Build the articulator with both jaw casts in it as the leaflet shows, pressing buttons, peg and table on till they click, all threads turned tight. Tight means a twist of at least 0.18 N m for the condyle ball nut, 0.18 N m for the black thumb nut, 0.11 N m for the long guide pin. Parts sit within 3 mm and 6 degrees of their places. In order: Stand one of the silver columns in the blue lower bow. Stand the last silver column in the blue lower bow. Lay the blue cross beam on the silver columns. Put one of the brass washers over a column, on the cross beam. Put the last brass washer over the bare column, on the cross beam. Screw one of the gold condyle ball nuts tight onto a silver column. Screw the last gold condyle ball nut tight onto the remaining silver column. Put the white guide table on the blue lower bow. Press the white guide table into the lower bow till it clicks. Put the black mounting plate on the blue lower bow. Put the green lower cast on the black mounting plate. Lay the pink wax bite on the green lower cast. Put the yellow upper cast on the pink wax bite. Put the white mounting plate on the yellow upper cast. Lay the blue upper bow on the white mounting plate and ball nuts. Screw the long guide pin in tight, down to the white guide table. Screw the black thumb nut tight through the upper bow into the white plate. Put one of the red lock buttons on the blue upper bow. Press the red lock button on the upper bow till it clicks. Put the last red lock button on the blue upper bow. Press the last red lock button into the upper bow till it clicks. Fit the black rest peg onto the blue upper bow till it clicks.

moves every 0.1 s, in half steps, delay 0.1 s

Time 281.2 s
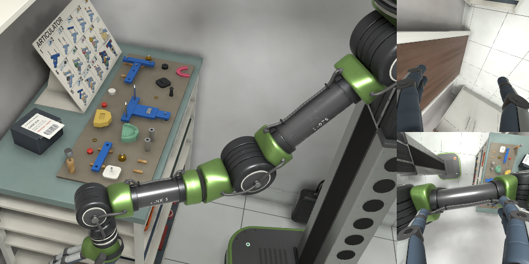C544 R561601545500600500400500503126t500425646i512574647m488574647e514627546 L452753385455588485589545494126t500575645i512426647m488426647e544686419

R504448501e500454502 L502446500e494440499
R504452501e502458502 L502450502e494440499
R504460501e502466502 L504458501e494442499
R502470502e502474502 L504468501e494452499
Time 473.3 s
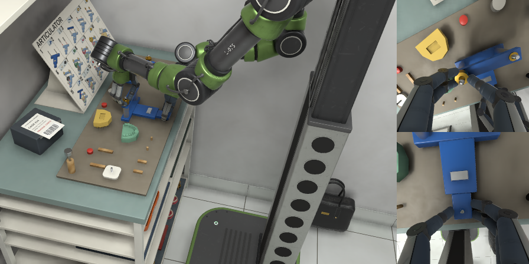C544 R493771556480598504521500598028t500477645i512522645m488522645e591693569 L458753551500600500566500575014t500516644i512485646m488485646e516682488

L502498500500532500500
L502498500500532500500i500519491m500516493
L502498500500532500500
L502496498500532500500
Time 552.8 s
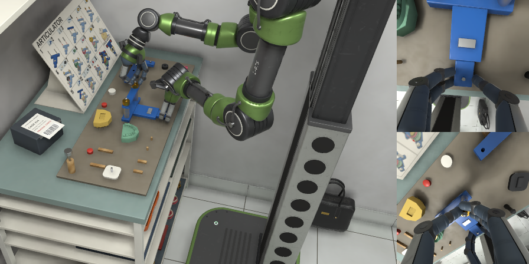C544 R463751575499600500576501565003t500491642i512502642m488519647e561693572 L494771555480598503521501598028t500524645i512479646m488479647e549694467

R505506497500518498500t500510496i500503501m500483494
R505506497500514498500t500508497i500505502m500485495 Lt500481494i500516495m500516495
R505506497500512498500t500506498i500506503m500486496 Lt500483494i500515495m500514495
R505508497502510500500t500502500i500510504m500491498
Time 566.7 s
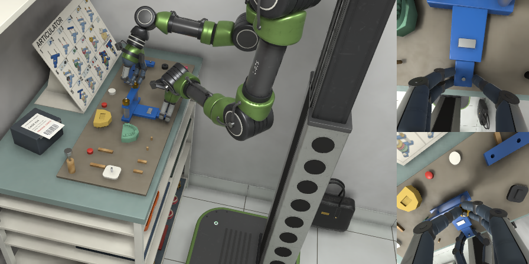C544 R463752575499600499560501580004t500490642i512505643m488518646e558692573 L494771555480598503521501598028t500524645i512479645m488479647e549694467

R505504497500534498500t500517492i500494498
R505506497500534498500t500516492i500497498
R505506497500534498500t500515493i500498499m500479492
R504506497500532500500t500513494i500501500m500481493
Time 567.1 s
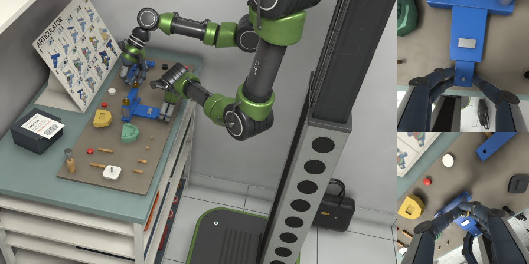C544 R463751575500600500573501568002t500490642i512502642m488518646e561693572 L494771555480598503521501598028t500524645i512479646m488479647e549694467

R504506497500532500500t500511495i500503501m500483494
R504508497500528500500t500510496i500501500m500486496
R504508497500524500500 Lt500478492i500518493m500518494
R502508500500518500500 Lt500481493i500516494m500516495
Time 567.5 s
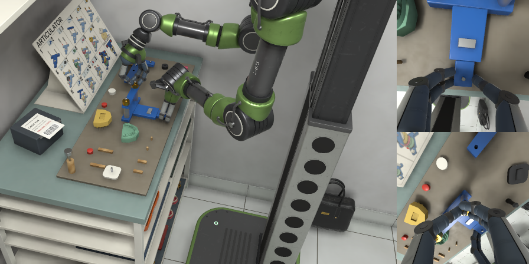C544 R463751575500600500583500555002t500491642i512502641m488517646e563693571 L494771555480598503521501598028t500524645i512479646m488479647e549694468

R502506500500514502500 Lm500515495
R502506500500512502500t500508497i500500501m500486496 Lt500483494i500515495m500514496
R502506502502512500500i500501501m500487496
R502508502502516500500t500507497i500502501
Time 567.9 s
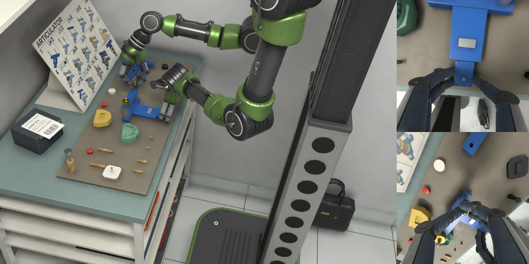C544 R463751575500600499588501548001t500491642i512502641m488517646e564693571 L494771555480598503521501598028t500524645i512479646m488479647e549694468

R502508502500522500500t500505498i500503502m500489497
R502508502500526500500t500504499i500504502m500490497
R502508502500530500500t500503499i500505502m500491497
R504508501500532500500t500499501i500508503m500494499
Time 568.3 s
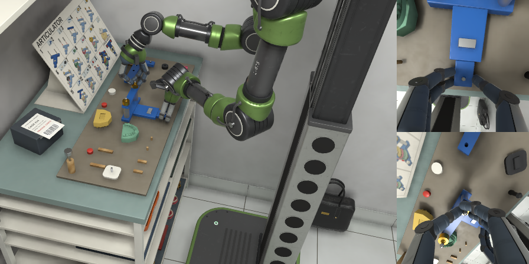C544 R463751575500600499592500539002t500491642i512503642m488517646e564693571 L494771555480598503520501598028t500524645i512479646m488479647e549694468

R504508501500532500500t500498501m500495499
R502508502500526500500i500506503
R502508500502518500500m500496499
Ri500506503m500495499
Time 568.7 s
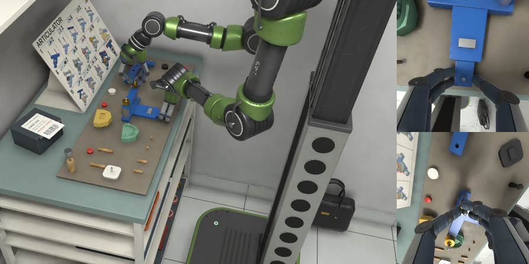C544 R463751575500600499597500524004t500490643i512505642m488517646e566693570 L494771555480598503521501598028t500524645i512479646m488479647e549694468

hold
hold
hold
R500500500
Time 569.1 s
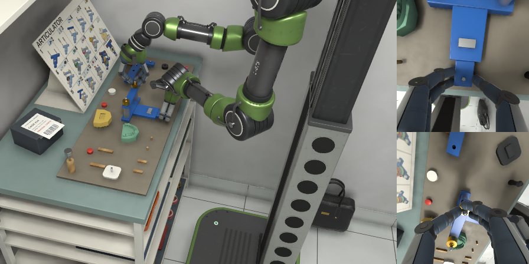C544 R463751575500600500598500520004t500490643i512505642m488517646e566693570 L494771555480598503520501598028t500524645i512479646m488479647e549694468

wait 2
Ri500504502m500494499
Rt500501500i500503502
R502498500t500502499i500502501m500493498
Rt500503499i500501501m500493498
Rt500503499m500492498
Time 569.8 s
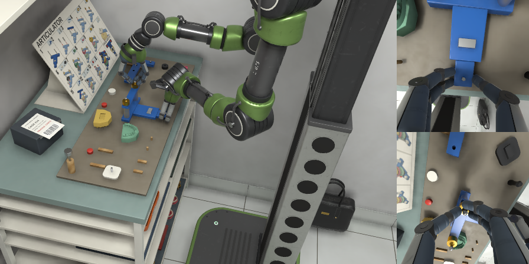C544 R463751575500600500598500519005t500490643i512507644m488516647e566693570 L494771555480598503520501598028t500524645i512479646m488479647e549694468

Rt500504498i500499500m500492497
Rt500505498m500491497
hold
Rt500506498i500498500m500490497
hold
Ri500499500
Rt500501499i500504501m500494498
Rt500493501i500511502m500500499
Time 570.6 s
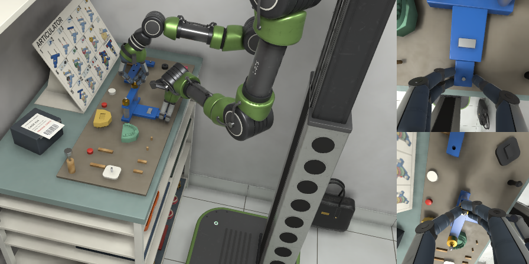C544 R463750575500600500598500519003t500490643i512505644m488516647e566693570 L493771555480598503520501598028t500524645i512479646m488479647e549694468

Rt500488502i500515503m500505500
Rt500488503i500515503m500506500
Rt500492501i500511502
Ri500504500
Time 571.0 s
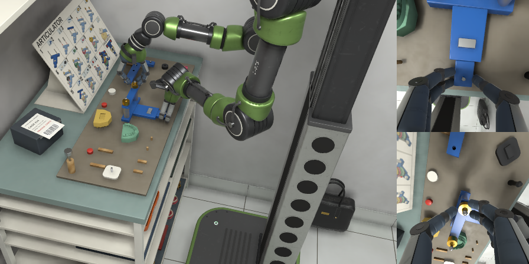C544 R463751575500600500598500519023t500479645i512519647m488520647e566693570 L493771555480598503520501598028t500524645i512479646m488479647e549694468

Rt500499500
R504500497500494500500i500499500m500499500
R504506497500462500500m500499500
R505512495500426500500
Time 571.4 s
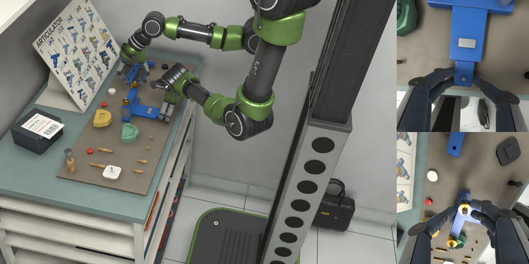C544 R463751575500600500598500521027t500477645i512521647m488521647e566693570 L493771555480598503520501598028t500524645i512479646m488479647e549694468

R503510495500396500500
R503506495500384502500
R501502496500378502500
R501498496498382502500t500504500i500495500m500496500
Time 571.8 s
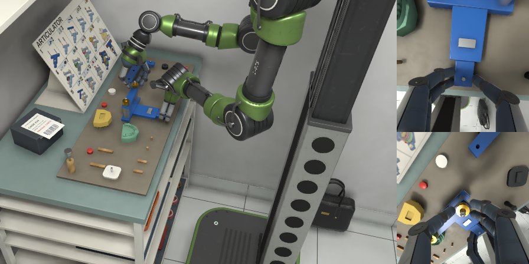C544 R464753575501600501574499568026t500478646i512521647m488521647e562693572 L493771555480598503520501598028t500524645i512479646m488479647e549694468

R502498498498408500500t500505500m500495500
R502498498498442500500t500505500i500494500m500495500
Rt500503499i500498499m500498499
Rt500512495i500492497m500492497
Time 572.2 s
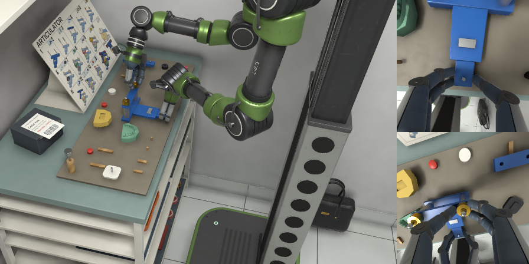C544 R464753574500600500534500594019t500481646i512517647m488517647e555691574 L493771555480598503520501598028t500524645i512479646m488479647e549694467

Rt500521490i500485493m500485493
Rt500524488i500481492m500482492
Ri500483492 Lt500480493i500517494m500517494
Rt500523489i500482493m500481493 Lt500478491i500519493m500519493
Rm500481492 Lt500475490i500520492m500521492
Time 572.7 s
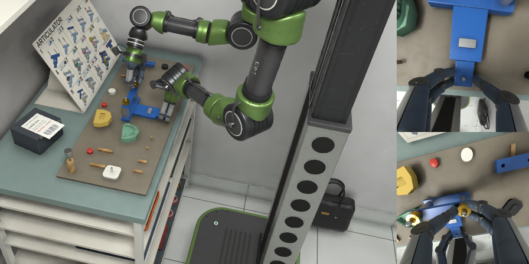C544 R464753574500600500532500595015t500483644i512515645m488516646e554691574 L493771555480598503521501598028t500524645i512479646m488479647e549694467

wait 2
R502496500500510500500
R502496500500520500500
R502496498500528500500
R502496498500530500500
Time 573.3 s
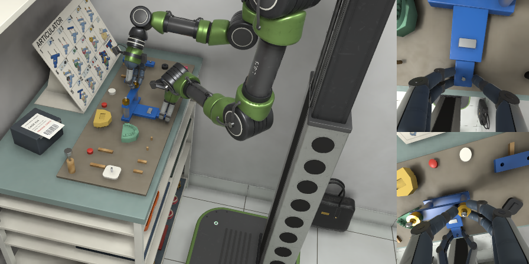C544 R464753575500600501535499594014t500483644i512514646m488516646e554691574 L493771555480598503521501598028t500524645i512479646m488479647e549694467

R502496498500532500500
R502496498500532500500
R504498497500526500500i500485493m500479491
R504498497500520500500
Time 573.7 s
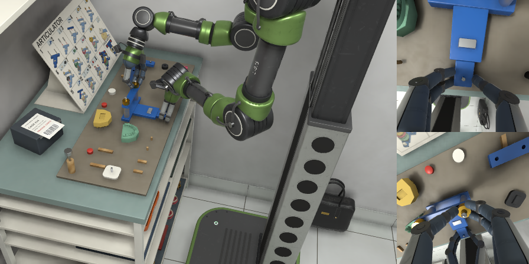C544 R463753575500600501550499586013t500484644i512511645m488517646e557692573 L493771555480598503521501598028t500524645i512479646m488479647e549694467

R504498497500514500500
R505498497500512500500i500489495m500477491
R505500497500510500500
R505500497500512500500
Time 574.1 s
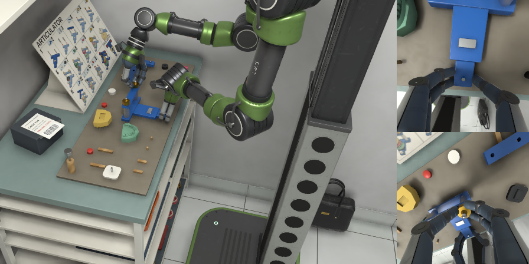C544 R463752575500600501558499581012t500485644i512510644m488518646e558692573 L494771555480598503521501598028t500524645i512479646m488479647e549694467

R505500497498518500500m500476490
R505498495498524500500
R505498495500528500500
R505500495500530500500
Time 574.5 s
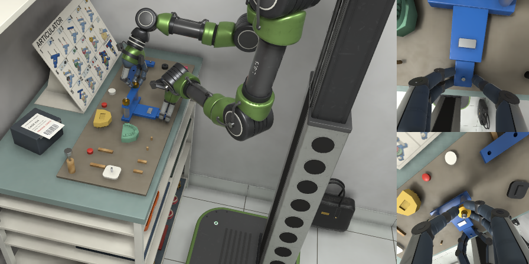C544 R463752575500600500565500576012t500485644i512510644m488518647e559692572 L494771555480598503521501598028t500524645i512479646m488479647e549694467

R505500495500526500500t500521490i500491496m500475489
R505500497500520500500
R505500495500516500500
R505500495500514500500
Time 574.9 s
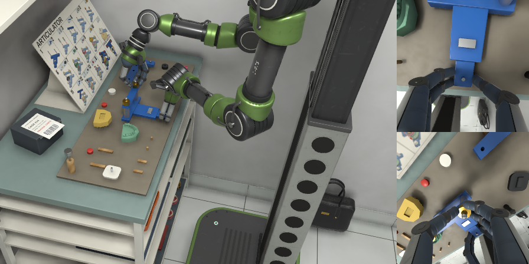C544 R463752575500600501575499566012t500485644i512509644m488518647e561693572 L494771555480598503521501598027t500524645i512479646m488479647e549694467

R505500495500512500500
R505500497500512500500
R502498498500498500500i500493497m500474488 L502498498
hold
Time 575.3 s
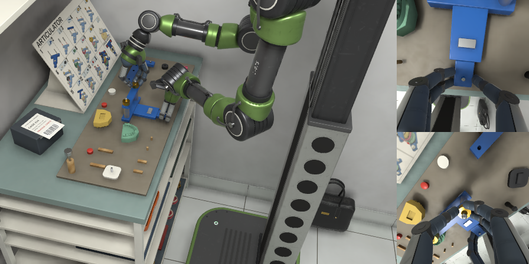C544 R463752575500600501579499562011t500485644i512508644m488518647e562693572 L494771555480598503521501598027t500524645i512479646m488479647e549694467

hold
hold
hold
Rt500512495i500497498m500485494 Lt500486495i500512496m500512496
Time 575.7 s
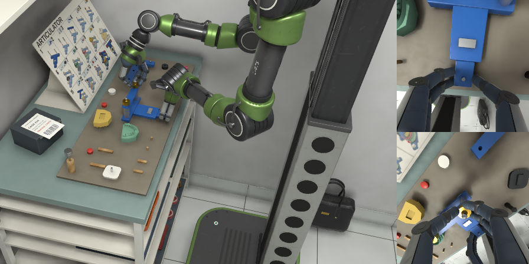C544 R463752575501600501577499564012t500485644i512509644m488519647e562693572 L494771555480598503521501598029t500524645i512478646m488478647e549694467

Rt500501500i500499500m500498500 Lt500499500i500501500m500501500
Rt500499500i500501500m500501500 Lt500501500i500499500m500499500
Rt500497500i500502500m500502500 Lt500502500i500498500m500497500
Rt500497500i500504500m500503500 L502500500t500503500i500497500m500497500
Rt500497500i500504500 Lt500507500i500493500m500491500
Rt500499500i500504500m500502500 Lt500508500i500491500m500489499
Rm500500499 Lt500505500m500488499
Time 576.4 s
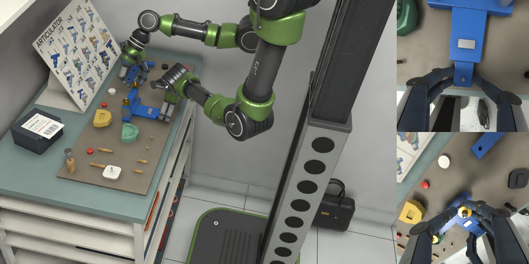C544 R463752575500600501577499563019t500481644i512512644m488523647e562693572 L494771555480598504520501598037t500528645i512474646m488474647e549694467

hold
Lm500499500
Ri500501500 Lt500501501m500502501
Li500500501m500503501
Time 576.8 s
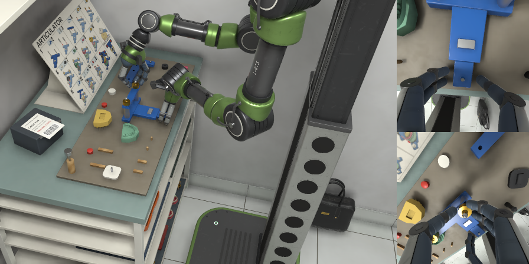C544 R463752575500600501577499563021t500481644i512515644m488523646e562693572 L494771555480598503520501598050t500533645i512467646m488464646e549694467

R502490500i500499500 L502490498
R502474500 L502474498m500502500
R500454500500498500500t500495500i500507501m500503500 L497458495
R496440503500494500500t500494501i500509502 L485448489500500498500
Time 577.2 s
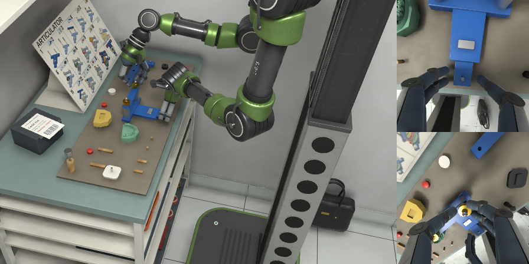C544 R463750575500600501577499563020t500481644i512514644m488523646e562693572 L494769555480598504520501598050t500534646i512467647m488466647e549694467

R485444507500488500500t500494501i500509502 L461444471499498494500
R469466517500482500500i500506501 L428442450500494490500
R445504528500472500500 L397444426499490486500
R423546541500458500500t500499500 L373450408498488482500
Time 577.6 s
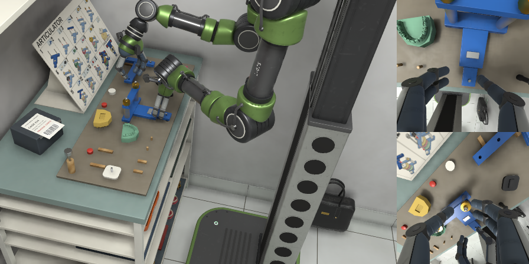C544 R460743576500600501573499568033t500475645i512524646m488525646e559692572 L487760550483599503519500598050t500534646i512467647m488467647e549694466

R410574547498450500500 L360460398498488480500t500507500i500493500m500493500
R414586547498452500500 L353470394498488480500t500514500i500485500m500486500
R429578539498460502500 L362480398496490482500
R448560527500472502500 L378490407497490486500
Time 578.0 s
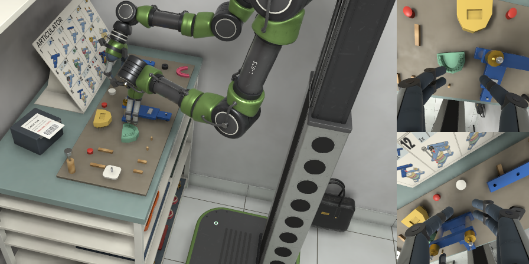C544 R446754583501600500554500584034t500474645i512525646m488525646e541687578 L465754534494600502512499599067t500543646i512458647m488458647e541693469

R469538517500484502500 L403500424498492490500
R485518507 L431506443
R496506503 L455508462497498496500
hold
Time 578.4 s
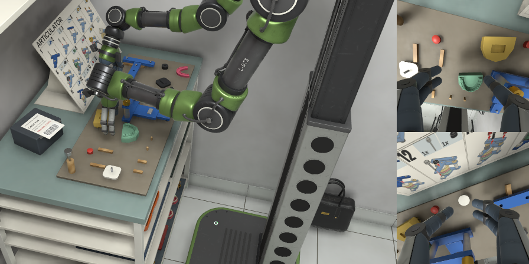C544 R440761586500600500545500589034t500474645i512525646m488525646e529680581 L450754523500600501508499600078t500548646i512453647m488453647e529690472

L490502492
hold
hold
hold
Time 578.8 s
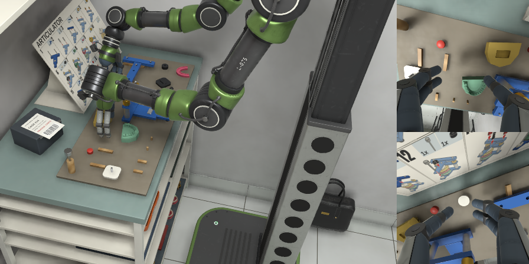C544 R440761587500600500545500589034t500474645i512525646m488525646e529680582 L447755521500600500508500600078t500548646i512452647m488453647e526689472

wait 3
R502500500
R504502499 L502498502
hold
hold
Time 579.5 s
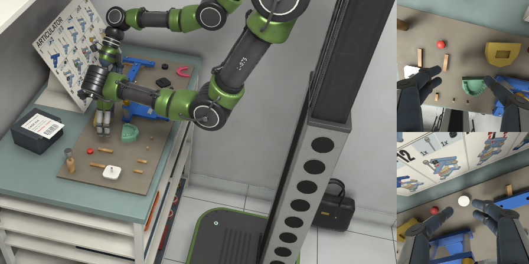C544 R440761587500600500545500589034t500474645i512525646m488525646e529680582 L447755521500600500508500600078t500548646i512452647m488453647e526689472

hold
hold
R502512500
R500528500
R500542500500498500500
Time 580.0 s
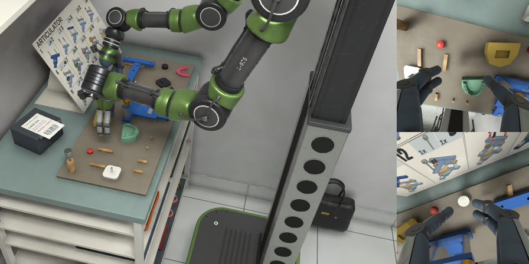C544 R441763587500600500545500589034t500474645i512525646m488525646e529680582 L447755521500600500508500600078t500548646i512452647m488453647e526689472

R500548502
R504542499
R502532500
R504518499
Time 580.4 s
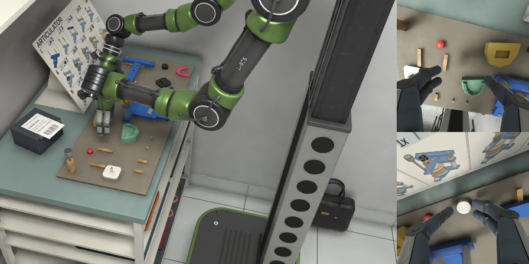C544 R440770587500600500545500590034t500474645i512525646m488525646e524677583 L447755521500600500508500600078t500548646i512452647m488453647e526689472

hold
hold
Rt500503500i500496500m500496500
Rt500504500
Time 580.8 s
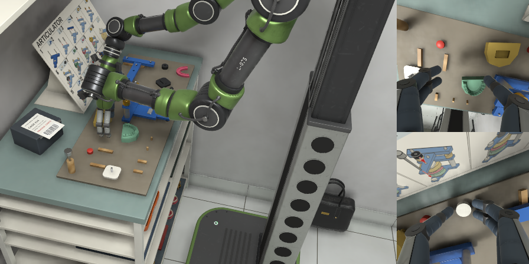C544 R440772587500600500545500590034t500474645i512525646m488525646e523676583 L447755521500600500508500600078t500548646i512452647m488453647e526689472

Ri500496500m500496500
Rt500504500i500496500m500496500
Rt500504500i500496500m500496500
Ri500496500m500496500
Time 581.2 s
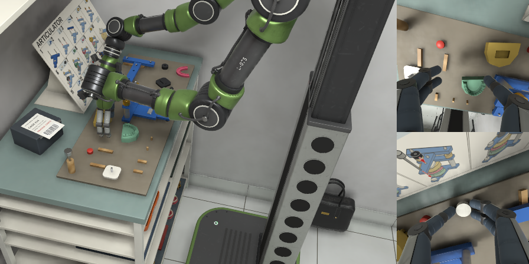C544 R440772587500600500545500590024t500479645i512520646m488521646e523676583 L447755521500600500508500600078t500548646i512452647m488453647e526689472

Rt500501500i500499500m500499500
Rt500503499i500498499m500498499
Rt500507497i500496498m500496498
Ri500495498m500495498
Rt500507498i500494499m500494499
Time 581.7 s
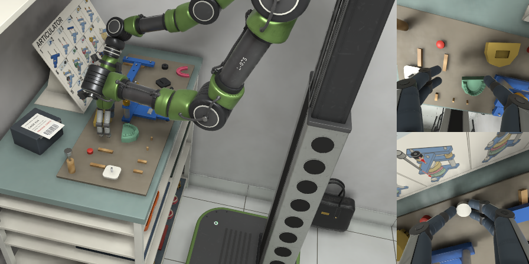C544 R440772587500600500545500590021t500480645i512518646m488519646e523676583 L447755521500600500508500600078t500548646i512452647m488453647e526689472

hold
Ri500494498
Ri500494498m500494498
hold
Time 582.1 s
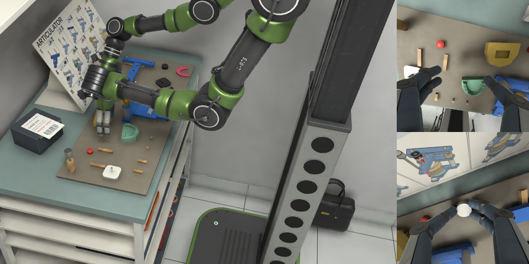C544 R440772587500600500545500590020t500481645i512518646m488519646e523676583 L447755521500600500508500600078t500548646i512452647m488453647e526689472

hold
R502478498500494500500
R504454497500484500500
R511422494500456502500
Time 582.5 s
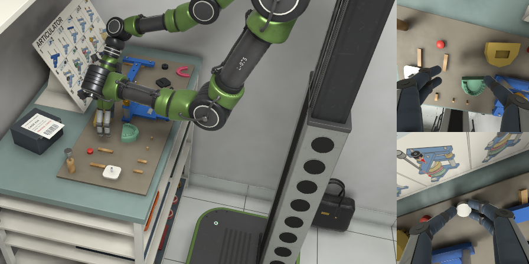C544 R440771587500600500544500590020t500481645i512518646m488518646e523676583 L447755521500600500508500600078t500548646i512452647m488453647e526689472

R520398490504428507500
R533392483511404522500
R546398476518390539500
R559412469528384555500
